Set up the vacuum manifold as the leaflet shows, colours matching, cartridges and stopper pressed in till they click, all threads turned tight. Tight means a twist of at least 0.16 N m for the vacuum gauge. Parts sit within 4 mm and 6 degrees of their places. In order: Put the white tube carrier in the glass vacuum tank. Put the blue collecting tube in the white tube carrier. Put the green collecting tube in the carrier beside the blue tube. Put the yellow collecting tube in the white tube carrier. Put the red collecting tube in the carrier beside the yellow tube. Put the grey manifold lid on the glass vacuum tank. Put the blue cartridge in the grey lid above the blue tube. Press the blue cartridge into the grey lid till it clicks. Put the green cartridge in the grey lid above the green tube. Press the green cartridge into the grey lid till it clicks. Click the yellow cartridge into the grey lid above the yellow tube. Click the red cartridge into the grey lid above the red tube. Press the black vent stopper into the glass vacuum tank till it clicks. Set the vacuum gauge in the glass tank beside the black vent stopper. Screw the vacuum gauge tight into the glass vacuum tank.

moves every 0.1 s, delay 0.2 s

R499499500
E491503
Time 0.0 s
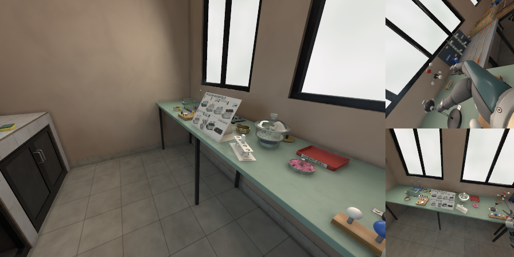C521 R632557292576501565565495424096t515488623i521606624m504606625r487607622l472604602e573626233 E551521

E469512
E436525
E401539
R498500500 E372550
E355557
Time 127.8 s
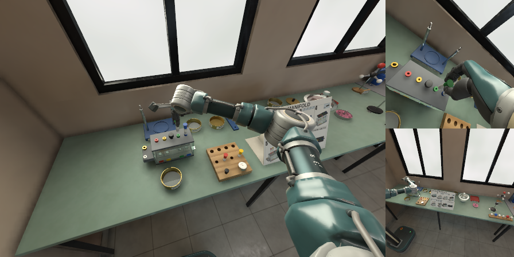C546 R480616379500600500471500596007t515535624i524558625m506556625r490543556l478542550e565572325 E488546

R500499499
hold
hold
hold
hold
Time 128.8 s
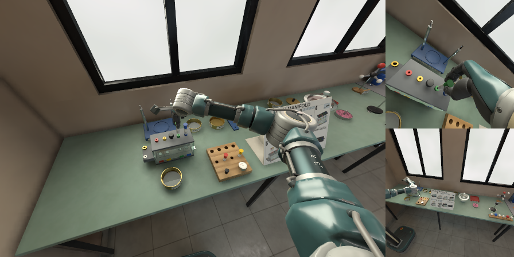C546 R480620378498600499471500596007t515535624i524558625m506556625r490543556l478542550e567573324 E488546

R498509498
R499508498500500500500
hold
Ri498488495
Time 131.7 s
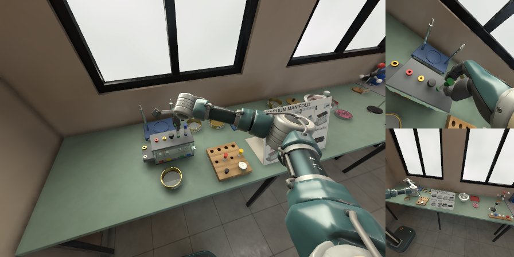C546 R480623379497600500471499596018t516531624i525565626m506563625r490542556l478541551e567575324 E488546

R501483498l501499506
R500480498r500498503
R500483499t500506500i500496500m500495500r500499505l501500505
R499491499i500494500
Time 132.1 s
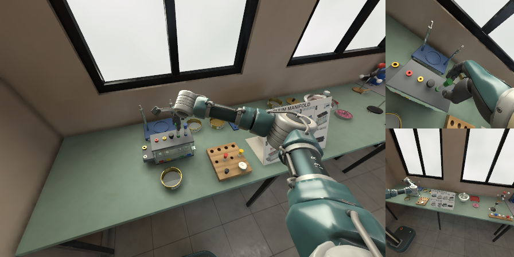C546 R480618379497600501471498596031t515524625i523571626m506570625r490541561l478539556e568572324 E488546

Rt500506500m500495500
Rt500505500i500494500m500495500
Rt500504500i500494500m500495500
Rt500505500i500494500m500495500
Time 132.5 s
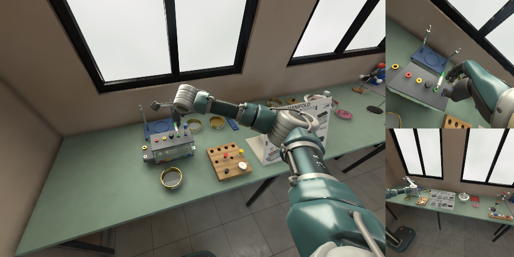C546 R480615379497600501471499596020t515530625i523565626m506565625r490540565l479539560e568572324 E488546

Rt500505500i500494500m500495500
Rt500505500i500494500m500495500
Rt500505500i500494500m500495500
Rt500505500i500494500m500495500
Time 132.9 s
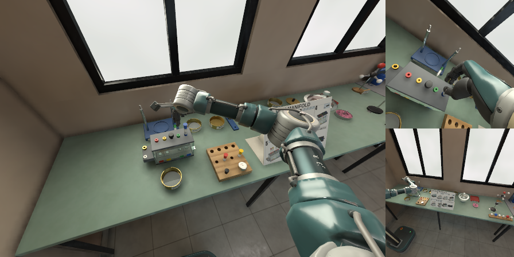C546 R480615379497600501471499596008t515535625i524558626m506559625r490540566l479539560e568572324 E488546

Rt500505500i500495500m500495500
Rt500502499i500497499m500499499
Rt500507497i499495498m500496498r500500499l500500498
Rt501511496i498494497m500495497r500500497l500500497
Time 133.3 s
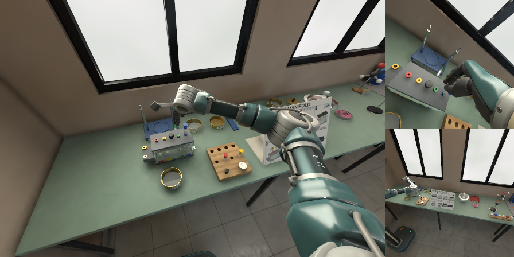C546 R480615379497600500471499596000t515541625i524552626m506553626r490540566l479539560e568572324 E488546

Rt501510497m500496499l501500497
Rt502508498i501503501
Rt501496501i503517504m499493493
Rt501477504i502532505m498487477r500500501
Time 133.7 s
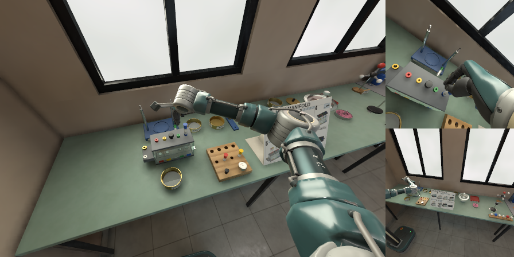C546 R480615379497600501471499596000t514541624i523548625m506551624r490540563l479539557e568572324 E488546

Rt498455501i496543501m499489461r500500502l500500501
Rt498460499i491542496m500498461l500500502
Rt501470496i492529495m502505473r500500502
Rt502482496i495518495l500500502
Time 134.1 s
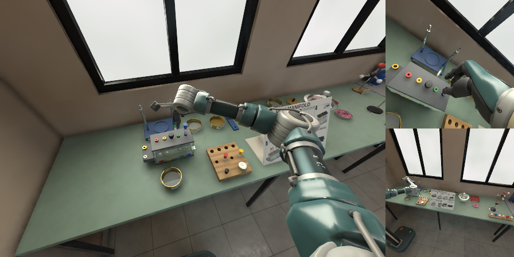C546 R480615379497600501471499596032t514512628i523582629m504538593r490540564l479539557e568572324 E488546

Rr500500501
hold
hold
R501498498501489498500t499509501i499495500
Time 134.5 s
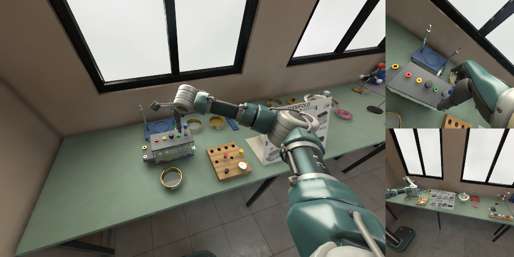C546 R480615379497600501471499596069t515489623i516602625m506543575r490540566l479539560e568572324 E488546

R502496497502478497500t499515501i499490500e512492497
R504494496502471496500t500516501i500490500
R504493495503470496500t500513500
R504494495504469496500t500513500i500493499
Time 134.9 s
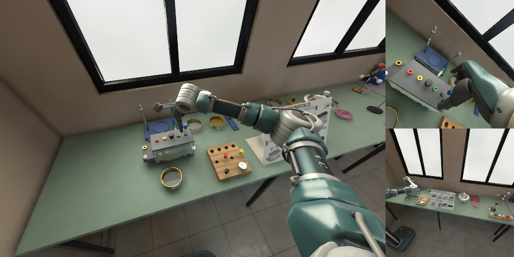C546 R481614378500600502453498588054t515499624i515593627m506543574r490540566l479539560e571569323 E488546

R504494495504469496500t500514500i500489500
R505494495504469497500t500513500i500488500
R505494495505469497500t500510500i500488500
R506494495505469498500t500504500
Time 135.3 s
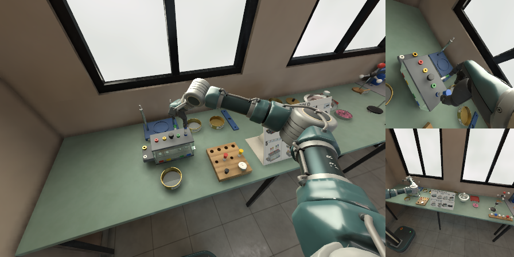C546 R483612377504600507420499560033t515515624i515583626m506543574r490540566l479539560e575567322 E488546

R505494495505469498500m500500499l500500499
R505494495506469499500t500499500m500501500l501500500e502500499
R505495495506468499500i500499500
R506494495506468499500t500504499i500495499m500500499
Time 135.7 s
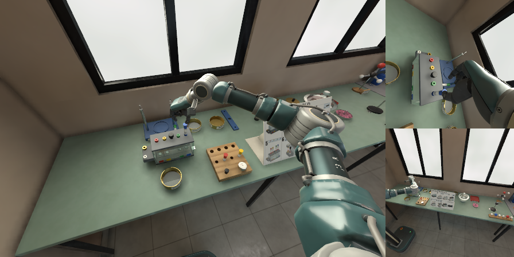C546 R486610376502599515402499520022t515521624i515573625m506543574r490540566l479539559e577567321 E488546

R506495495506469500500t500502500i500498500m499500500
R505495496505472501500t500502500i500498500
R504496497504477501500t501505499i501495499m500500499r500501499l500500499
R502497497503486501500t501500500i500499500m500500501r500501500l499500500
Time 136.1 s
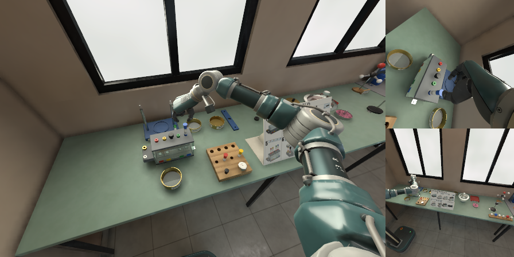C546 R488608374494597523403500477019t515523624i515571625m506544574r490540566l479539560e576569321 E488546

R500499498501494500500t500504499i500496499m501500500r500500499l500500499
Rt500499501i499501501m500500501r500500501l500500501
Rt500502500i500498500l501500500
Rt500498501i500502501
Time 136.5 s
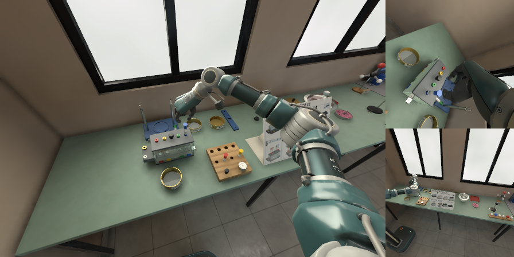C546 R489607374489596524408500460015t515525624i516568625m506543574r490540565l479539559e575570321 E488546

Ri500501500 B506500500
B516501499
B528502499
B538503499
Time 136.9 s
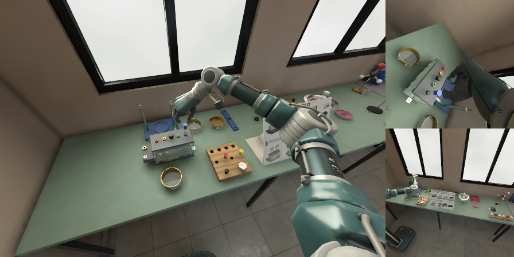C546 R489607375489596524408500460017t515524625i516569625m506543574r490540566l479539559e574570323 E488546

B544503499
B546503498
B543503498
B537502498
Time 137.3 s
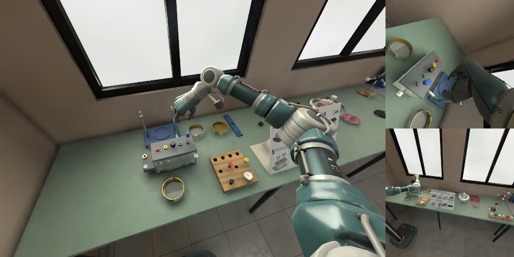C546 R489608374490597524408500460017t515524625i516569625m506543574r490540566l479539559e575570321 E488546

B528502499
B517501499
hold
hold
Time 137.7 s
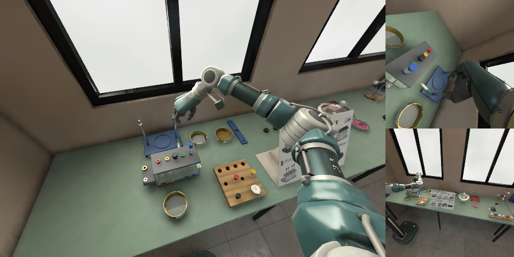C546 R489607373489597524408500460017t515524625i516569625m506543574r490540566l479539559e576569320 E488546

hold
hold
hold
hold
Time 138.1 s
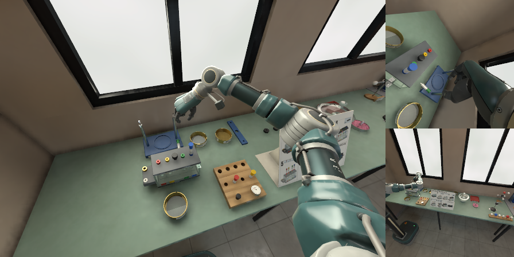C546 R489607374489596524408500460017t515524625i516569625m506543574r490540566l479539559e575570322 E488546

hold
hold
R495510501
R489524505
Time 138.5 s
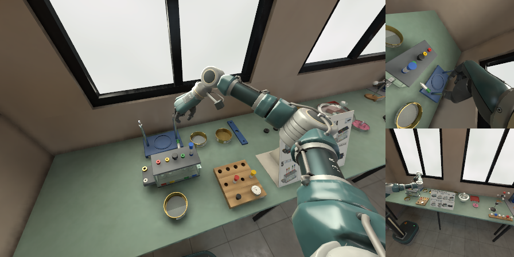C546 R489607374489597524408500460017t515524625i516569625m506543574r490540566l479539559e575570321 E488546

R483538509
R481544511
R482548510
R485549508e477519502
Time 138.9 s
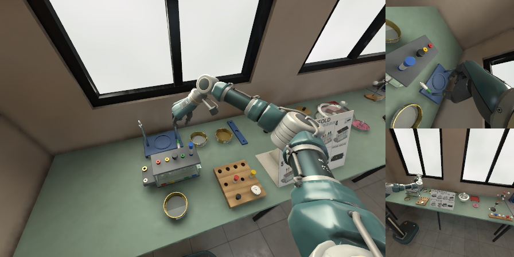C546 R483621378489597523408500460017t515524625i516569625m506543574r490540566l479539559e568576323 E488546

R490547505
R494544503
R497544500
R499542499
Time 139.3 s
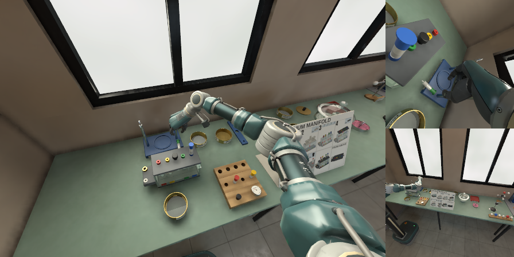C546 R479640381489597523408499460017t515524625i516569625m506543574r490540566l479539559e560584323 E488546

R499535499
R499525499
R499513499
hold
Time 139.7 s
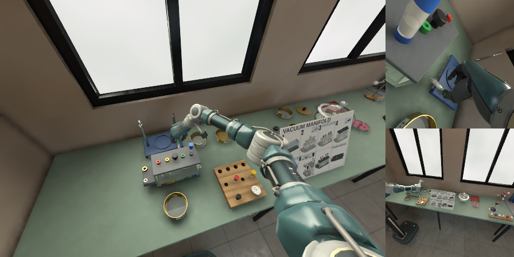C546 R479655381489597523408499460017t515524625i516569625m506543574r490540566l479539559e555591321 E488546

hold
R500499498
R500499498500500499500
hold
hold
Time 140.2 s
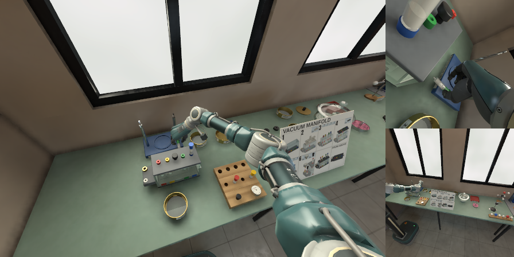C546 R479656381489597523408500460017t515524625i516569625m506543574r490540566l479539559e555592321 E488546

hold
R499506497
R498513495t500503500i500498500
R498518495t500505499i500497499e494506498
R499517498501500500500t500509498i500492498m500500498r500500498l500500498
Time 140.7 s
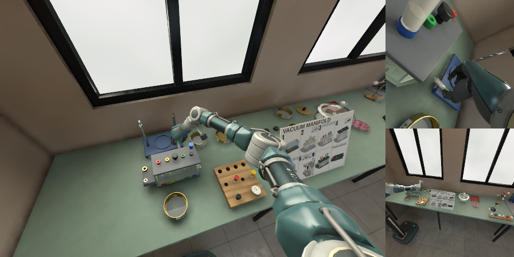C546 R479658380490597523408500460017t515524625i516569625m506543574r490540566l479539559e554593320 E488546

R500511499t500504500i500496500m500500501r500499500l499500500
R500505498t500502501m500500501r500500501l500500501
Rt500501501i500499501r500500501l500500501
Rt500502500i500497500
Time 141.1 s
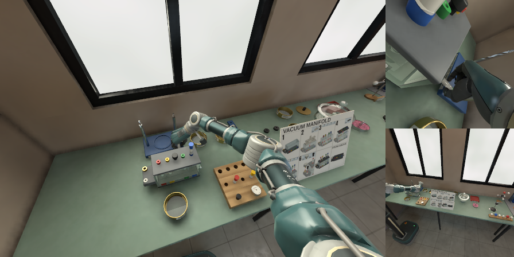C546 R478663380490597524409500460007t515531624i516564625m506543574r490540565l478539559e553594320 E488546

Rt500504500i500496500
Rt500504500i500496500
Rt500504500i500496500
Rt500504499i500497499m500500499
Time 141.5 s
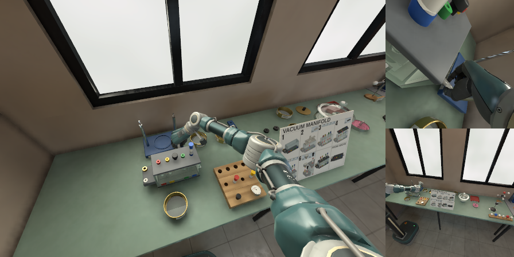C546 R478663380490597524408500460005t515532624i516562625m506543575r490540566l479539560e553594320 E488546

Rt501510497i501491497m500500497r500500498l500500498
Rt502517494i503485494r500500497l501500497
Rt502517494m500500497r500500497
Rt501518494i502485495m500500497r500500497l501501497
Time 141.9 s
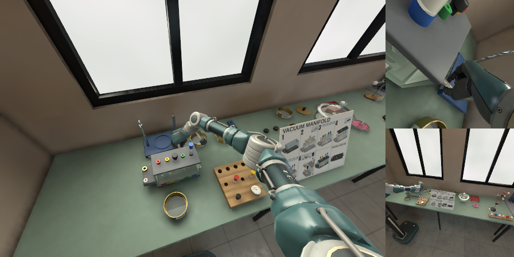C546 R479663380490597524408500460003t515533624i516560625m506544573r490540565l478539559e553594320 E488546

Rm500500497r500500497
R498499498m500500497r500500497l500500498
R498487499t502517494m500500497r500500497l500500498
R499471499
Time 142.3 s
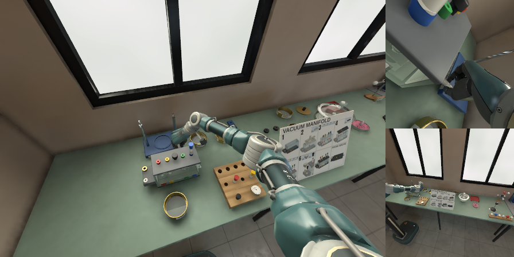C546 R478663380490597524408500460002t515534624i516560625m506544569r490540561l479540555e553594320 E488546

R499453498i503484494m500500497r500501497l500501498
R498444495500501501500e517476507
R494441491499503500500m500500497l500501498e516473507
R490443486499505500500e515474506
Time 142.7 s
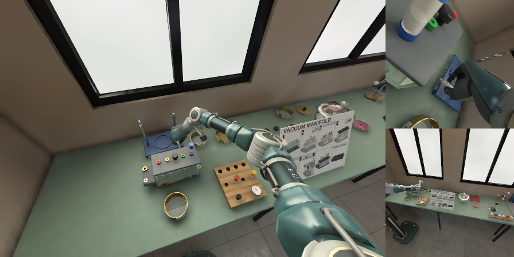C546 R478650379490596524408500460002t514534624i516560625m506544566r490540558l479541553e559587321 E488546

R484448478499508500500m500501498r499501499l500501499
R479454470499511500500
R473466461499515499500
R468478455499517499500r500502499
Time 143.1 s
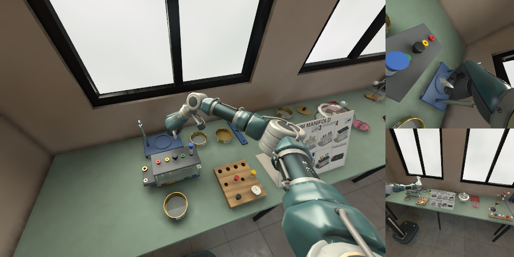C546 R474628373492597524405500468002t514534624i516560625m506544563r490541557l478542551e566578323 E488546

R465491451498519500500
R464501450498519500500
R465510451498519500500
R466515452498519500500
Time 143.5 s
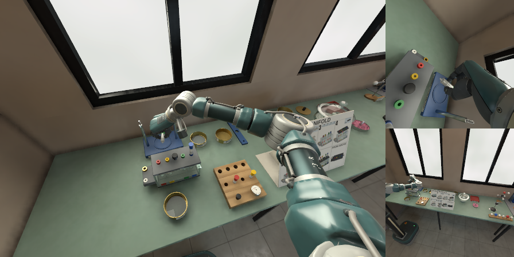C546 R462621355498597525400500492002t514534624i516560625m506545563r490543556l478542551e564575325 E488546

R467519452499519500500
R467520452499518500500t504516494
R467521453499518500500
R467522454499518500500
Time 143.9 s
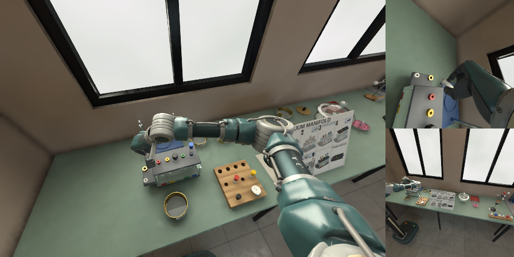C546 R449627336504597523402500518002t514534624i516560625m506545563r490543556l478542551e551583325 E488546

R468523454500519500500
R468523455500518500500
R469525455500518500500
R469526455500517500500e448525474
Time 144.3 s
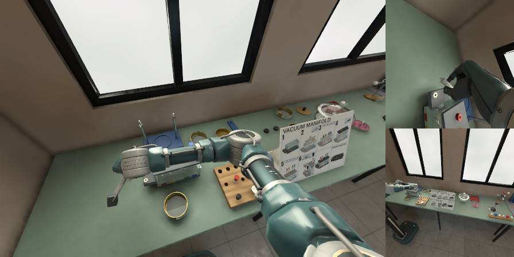C546 R436636317509598520410499543003t515534624i516560625m506545563r490543556l478542551e531595320 E488546

R470528456500517500500e450525468
R471531458500516500500e456532457
R474536461500515500500e466539448
R478539466500513500500e474536448
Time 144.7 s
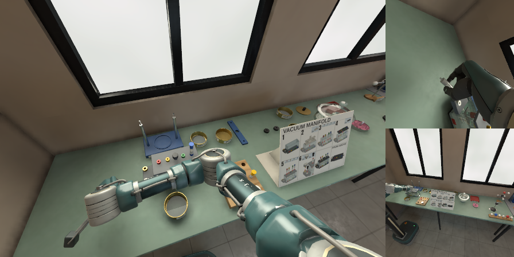C546 R424647300513598516423499564003t515534624i516560625m506545563r490543556l478542551e512607307 E488546

R487536479500508500500e487527460
R495528490e498519473
R500516498e503511486
hold
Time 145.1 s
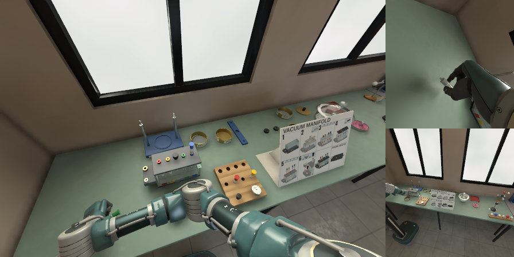C546 R416661289515598514434500575003t515534624i516560625m506545563r490543556l478542551e506619290 E488546

hold
hold
R500500499
hold
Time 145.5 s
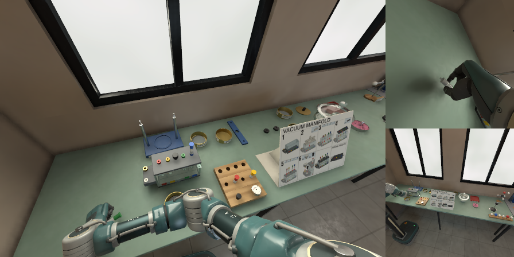C546 R416664289515598514433500575003t515534624i516560625m506545563r490543556l478542551e506620289 E488546

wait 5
R501500499
hold
hold
R501504500500501500500
R501509500
R501511500
R501509500
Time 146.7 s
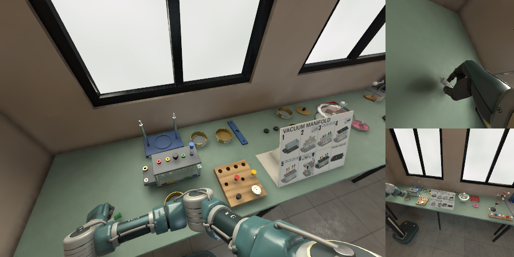C546 R416666289515598513434500575003t515534624i516560625m506545563r490543556l478542551e506621288 E488546

R501505500
hold
hold
R500500499
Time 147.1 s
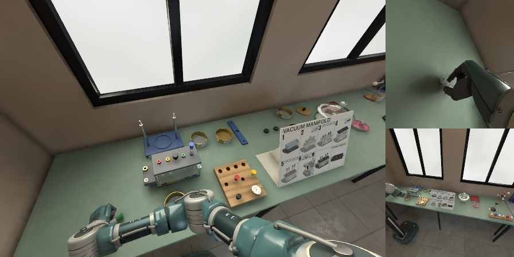C546 R417668289515598514434500575003t515534624i516560625m506545563r490543556l478542551e507621288 E488546

R500502499
R500504499
R500505499
R500506499
R501500499
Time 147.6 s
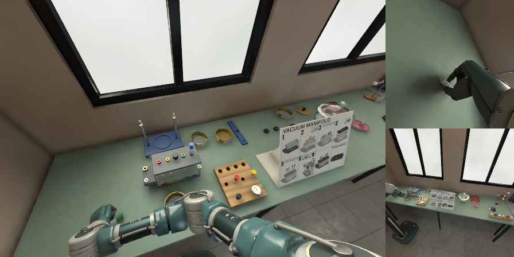C546 R416669289515598514434500575003t515534624i516559625m506545563r490543556l478542551e507622287 E488546

R501499499
hold
hold
hold
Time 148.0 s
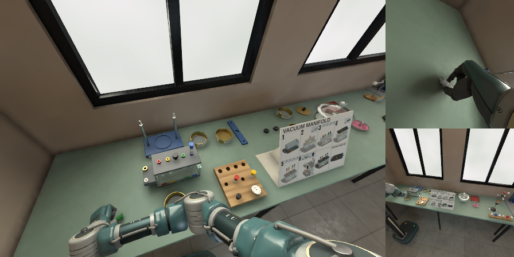C546 R416669289515598514434500575003t515534624i516559625m506545563r490543556l478542551e507622287 E488546

hold
R500499499t502512497i501489497
Rt501503499i500497499
Rt500499500i500501500
Rt500499500
Rt500498500i500502500
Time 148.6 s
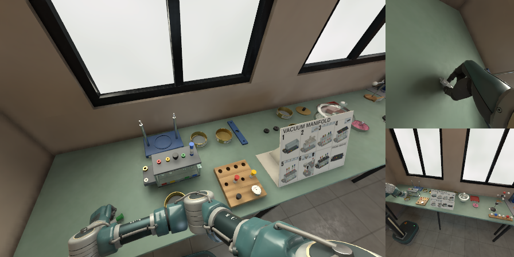C546 R416669289515598514434500575004t515533624i516560625m506545563r490543556l478542551e507622287 E488546

Rt500498500i500502500
Rt500493500i500506500m500500502r500499502l500499501
Rt500492500i499508500r500498504l501498503
Rt500493500i499507500m500499507r500497505l501497504
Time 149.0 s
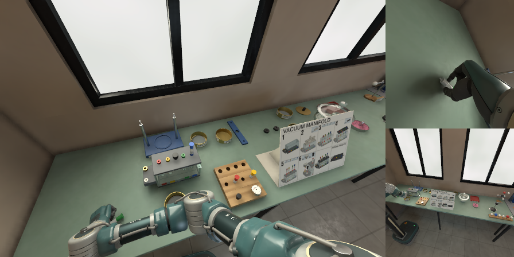C546 R416669289515598514434500575008t515531624i516563625m506545563r490543556l478542551e507622287 E488546

Rm500500506r500499506l501499505
R500499499m500500506
R500490499m500500502r500500504l500500503
R500478499m500500502
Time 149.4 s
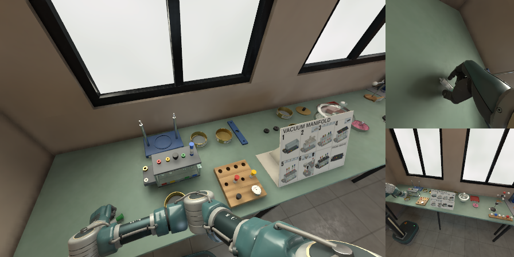C546 R416669289515598514434500575019t515523624i515571625m506544570r490540562l479539556e507622287 E488546

R502467501498501502500m500500502r500500502l500500502
R504463502495502505500
R507468504492503509500m500500502r500500501l500500501e516500512
R509477505490503512500e523500515
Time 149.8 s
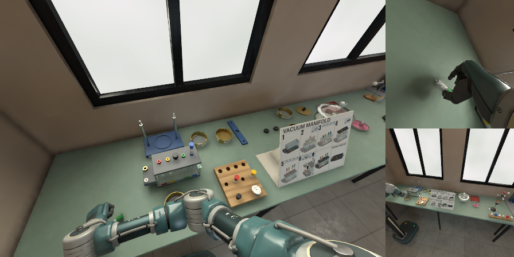C546 R417660289513598512435500576019t515523624i515571625m507544572r490541565l478539559e508621290 E488546

R511486506489503514500e529499518
R510490506489503515500e531498518
R510494505489503514500e532501512
R510496505489504514500e533505504
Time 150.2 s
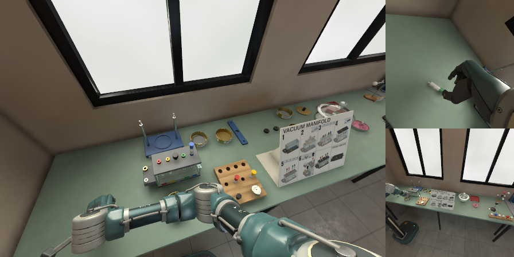C546 R420651291496600497438500578019t515523624i515571625m507544574r490540566l478539559e518620296 E488546

R510499504489504514500e534509498
R510500504489503515500e535510495
R509501505490503515500e535509493
R510502505490504515500
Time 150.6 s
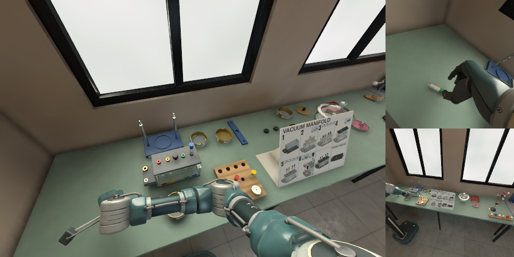C546 R423649292476595482441500581019t515523624i515571625m507544574r490540566l478539559e532623296 E488546

R509503504490504515500e533510484
R509505504490503515500e532511481
R509510504491503515500e531509481
R509515505491503515500
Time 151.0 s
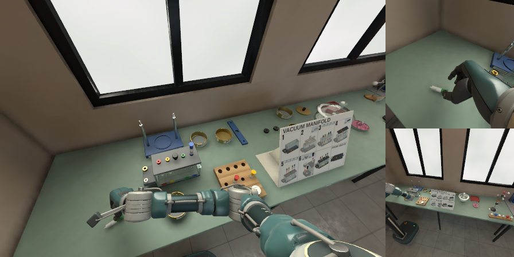C546 R426650294455584471445500584019t515523624i515571625m507544574r490540566l478539559e545627291 E488546

R507519503493503511500
R504521501496502506500
R500516499
R499508499
